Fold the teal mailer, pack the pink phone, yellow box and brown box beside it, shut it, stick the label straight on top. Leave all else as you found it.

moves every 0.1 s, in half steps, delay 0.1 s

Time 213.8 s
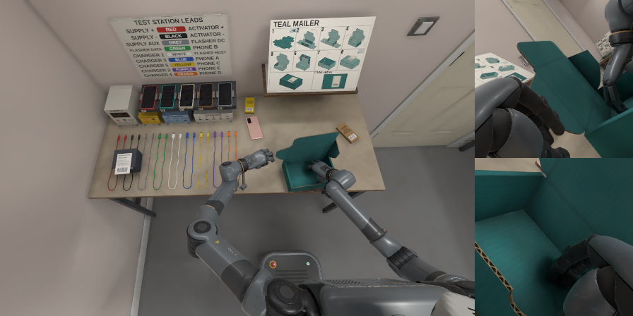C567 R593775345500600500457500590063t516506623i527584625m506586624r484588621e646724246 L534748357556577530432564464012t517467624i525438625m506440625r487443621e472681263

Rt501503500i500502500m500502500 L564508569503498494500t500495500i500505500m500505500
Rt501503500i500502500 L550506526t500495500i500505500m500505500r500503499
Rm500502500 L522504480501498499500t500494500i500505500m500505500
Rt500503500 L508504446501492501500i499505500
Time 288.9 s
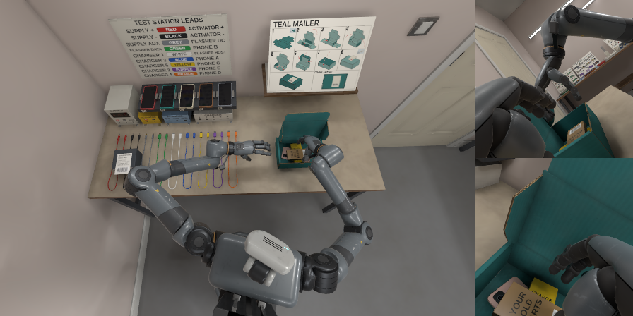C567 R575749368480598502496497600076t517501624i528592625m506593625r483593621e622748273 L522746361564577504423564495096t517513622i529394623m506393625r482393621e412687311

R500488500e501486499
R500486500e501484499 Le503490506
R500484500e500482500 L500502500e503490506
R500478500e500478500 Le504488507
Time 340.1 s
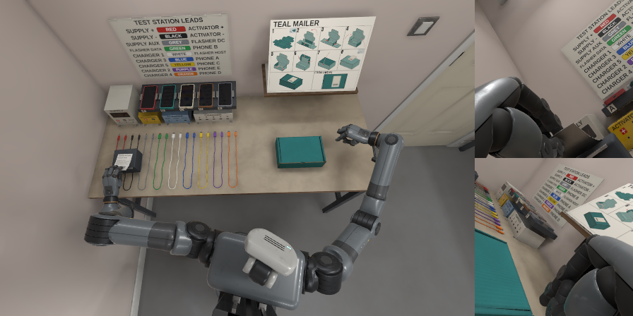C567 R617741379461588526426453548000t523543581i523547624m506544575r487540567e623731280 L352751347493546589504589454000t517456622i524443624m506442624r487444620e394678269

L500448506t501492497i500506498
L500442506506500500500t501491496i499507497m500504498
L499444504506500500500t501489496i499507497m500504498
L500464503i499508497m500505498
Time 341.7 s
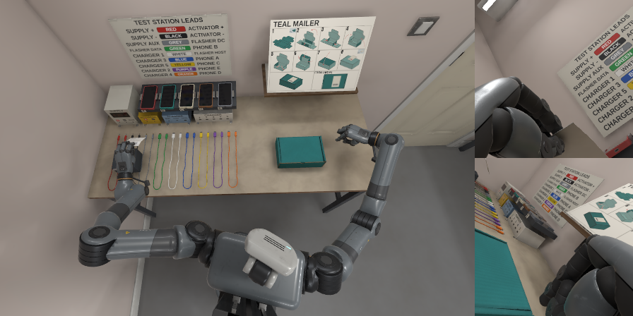C567 R617741379461588526426453548000t523543581i523547624m506544575r487540567e623731280 L377728369491541591504591459000t517455622i524444624m506442624r487445620e399669257

L594488539
L598490534500502500500
L599492530500506500500
L599492530500510500500i499510496m500506497r500501500
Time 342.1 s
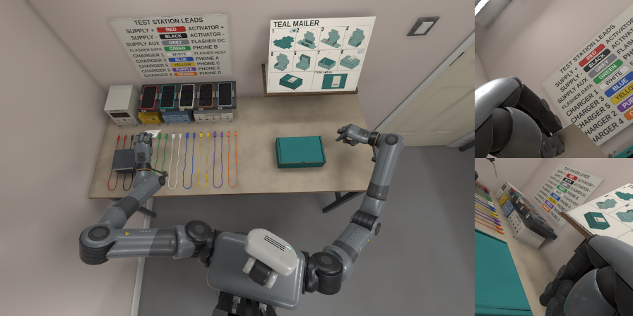C567 R617741379461588526426453548000t523543581i523547624m506544575r487540567e623731280 L398726378491541591503591459000t517455622i524444624m506442624r487445620e398670259

L601492529500514500500
L603492526500516500500
L605494522500516500500
L606496520499514499500
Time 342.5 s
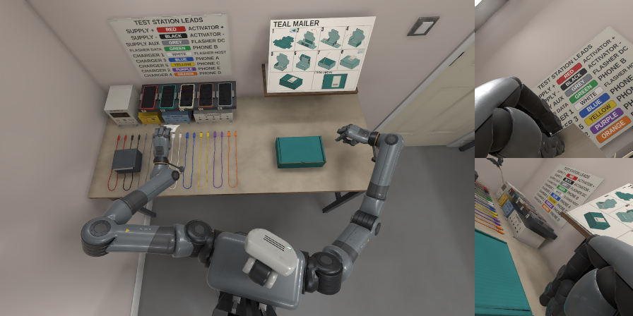C567 R617741380461588526426453548000t523543581i523547624m506544575r487540567e623731280 L420724384499541591499591459000t517455622i524444624m506442624r487446620e396673264

L606496517500512500500
L608496513500512500500
L606498509501508499500
L608498505501506499500
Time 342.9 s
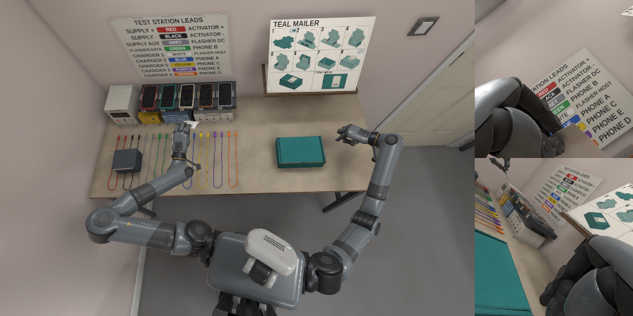C567 R617741380461588526426453548000t523543581i523547624m506544575r487540567e623731280 L443723388508541591496591459000t517455622i524444624m506442624r487446620e395677273

L606502500501504499500
L606504498503502500500
L607504493
L609504492503502500500
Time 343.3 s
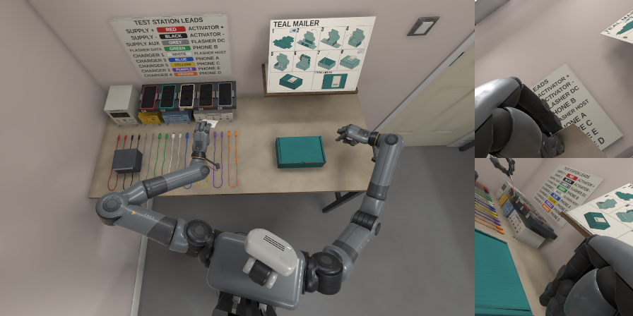C567 R617741379461588526426453548000t523543581i523547624m506544575r487540567e623731280 L466723388511540591495592461000t517455622i524444624m506442624r487446620e396684288

L609506489e538540587
L609506489503500500500e550540591
L609506486
L607510485501500499500
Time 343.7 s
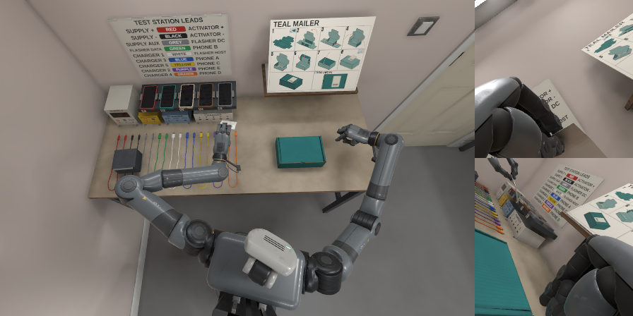C567 R617741379461588526426453548000t523543581i523547624m506544575r487540567e623731280 L490724386511538592495593463000t517455622i524444624m506442624r487446620e404693307

L607508485503500500500
L607508485503500500500e586544576
L607508482503498500500e591546564
L609510481e592568549
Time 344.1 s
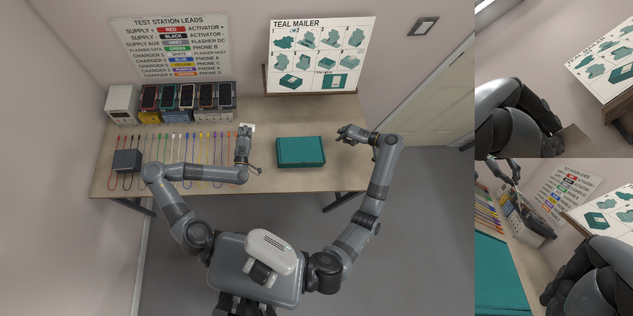C567 R617741380461588526426453548000t523543581i523547624m506544575r487540567e623732280 L512726383511536593496593464000t517455622i524444624m506442624r487446620e420703324

L606512481503498500500e588592530
L603514478503498500500e592606515
L603514475503496500500e598604500
L604516474506496500500e605598488
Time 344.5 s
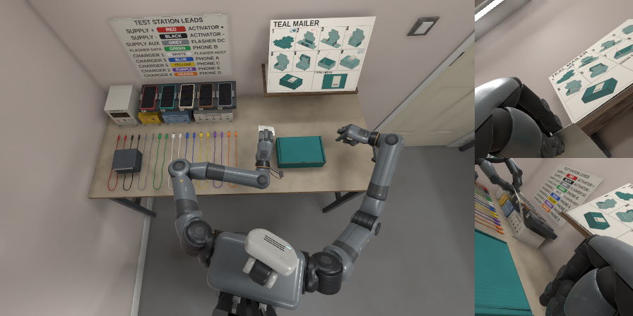C567 R617741379461588526426453548000t523543581i523547624m506544575r487540567e623731280 L535728379508535593496594465000t517455622i524444624m506442624r487446620e440721332

L604516471506494500500e610574485
L603516469506494500500e613560476
L604518468506494500500
L604520465506494500500
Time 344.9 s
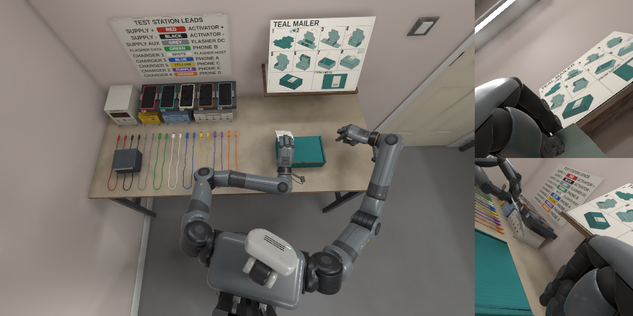C567 R617741380461588526426453548000t523543581i523547624m506544575r487540567e623731280 L558732374503532595498595468000t517455622i524444624m506442624r487446620e464739328

L603518464507494499500
L594518467506494500500e609498461
L558510478503496500500e569492475
L520504491
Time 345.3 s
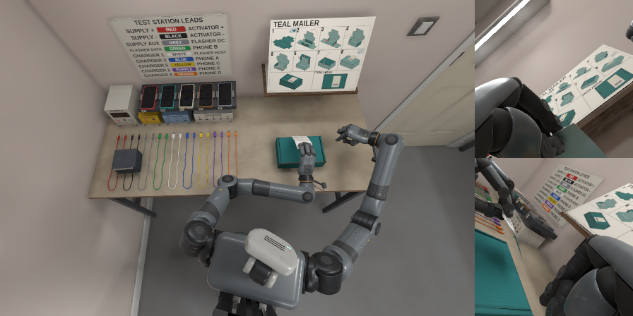C567 R617741379461588526426453548000t523543581i523547624m506544575r487540567e623731280 L579736367497528596500596472000t517455622i524444624m506442624r487446620e489741321

hold
Lt503487494m500506497r500501500
hold
hold
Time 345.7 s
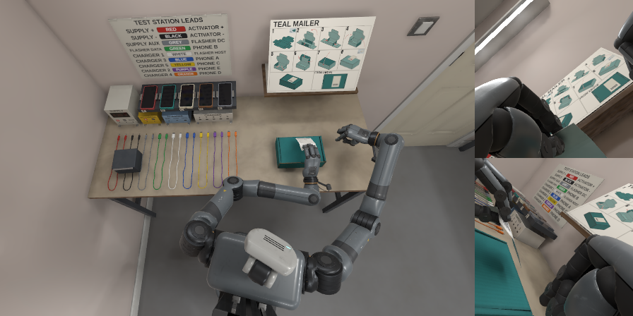C567 R617741380461588526426453548000t523543581i523547624m506544575r487540567e623731280 L582736366497528596501596472000t517455622i524444624m506442624r487446620e492741320

L501500501
hold
hold
L500500500
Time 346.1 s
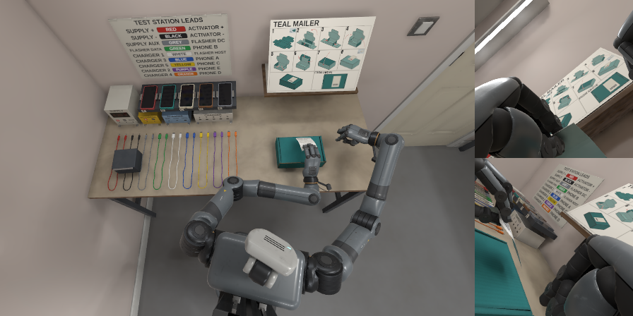C567 R617741380461588526426453548000t523543581i523547624m506544575r487540567e623731280 L582736366497528596500596472000t517455622i524444624m506443624r487447620e492741320

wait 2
R478508514 L504512507
R458518529 L510522513
R451522530 L511526514
R456518524 L509526511
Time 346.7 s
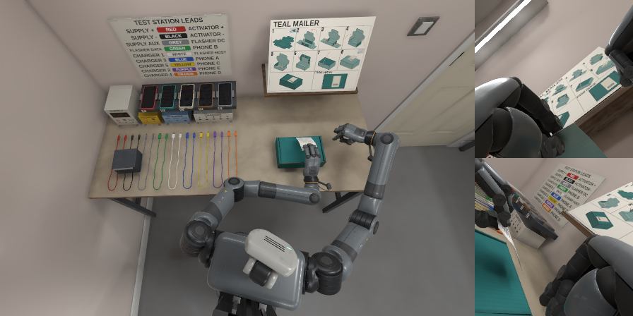C567 R613743382461588526426453548000t523543581i523547624m506544575r487540567e621732281 L583739367497528596500596472000t517455622i524444624m506443624r487447620e493741319

R461514512 L504526504e504500496
R466510503 L500526500e506496500
R469510500 L500520500e504492501
R470510502 L500516500e506492503
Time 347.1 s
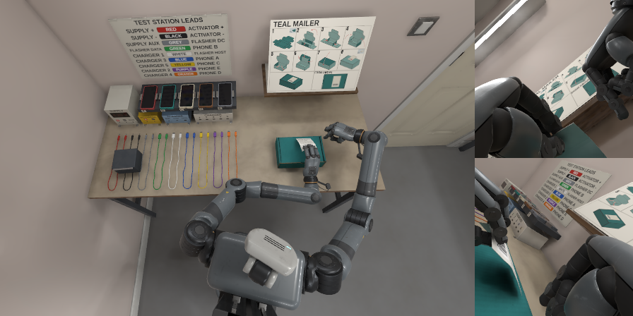C567 R604746386461588526426453548000t523543581i523547624m506544575r487540567e618735282 L584745369497528596500596472000t517455622i524444624m506443624r487447620e495741317

R472510500 L500512500e504490504
R473508499 L499510499e504490504
R475506500 L500504497e504490504
R476506499 L500504494e504490504
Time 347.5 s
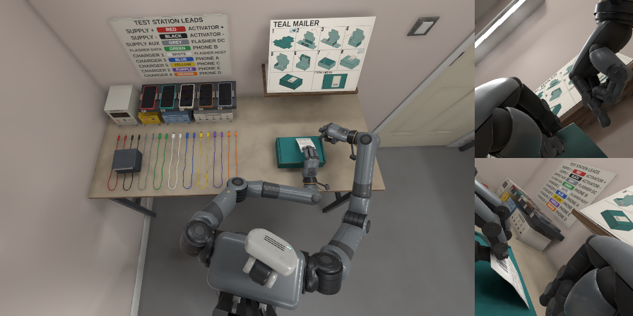C567 R598748386461588526426453548000t523543581i523547624m506544575r487540567e617739281 L584748369497528596500596472000t517455622i524444624m506443624r487447620e496739318

R477506500 L500504494
R477506500 L499504496
R477508500499500501500 L500506494
R479508499 L500506494
